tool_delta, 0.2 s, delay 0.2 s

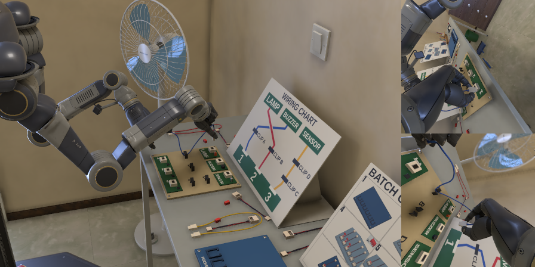R 45 695 1268, 56 81 17, -29 0 96, 3, tips 15 33 124, 16 58 126, 6 44 65, -10 42 58, -22 41 53. L -155 742 1279, 47 87 14, -29 0 96, 3, tips 15 -33 124, 16 -59 126, 7 -45 65, -10 -42 59, -21 -41 53. Base. Camera 814, 0 48 88, 100 -1 0

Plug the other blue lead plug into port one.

R500500500500500500497t501508498i501493498m500500500r500500500l500500500 L482475521500492500497t501492498i501508498m500500500r499500499l500500499 B500500500
